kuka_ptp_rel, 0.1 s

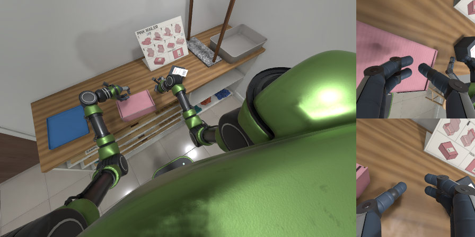R joints 4 12 97 33 -80 40, 698 -201 909, 84 -4 -55, 27 -83 48, 29, tips 0 -24 146, 12 23 146, -12 22 146. L joints -4 21 92 63 -76 106, 664 27 962, 32 -45 -83, 12 -85 51, 9, tips 0 13 145, 12 -13 146, -12 -13 147. Torso joints 609. Base. Camera 88 -30 1593, 38 -21 -90, -48 -87 0

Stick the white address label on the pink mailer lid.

R: PTP_REL {A1 3.69, A2 -0.21, A3 -0.68, A4 0.04, A5 -1.34, A6 -10.25}
R: GRIP(29.8)
L: PTP_REL {A1 0.07, A2 0.29, A3 -0.39, A4 0.02, A5 0.60, A6 1.21}
L: GRIP(0.0)
L: SET_thumb({thumb_x 0.0, thumb_y -6.7, thumb_z -2.9})
L: SET_index({index_x 0.0, index_y 5.2, index_z -1.7})
L: SET_middle({middle_x 0.0, middle_y 5.8, middle_z -1.4})
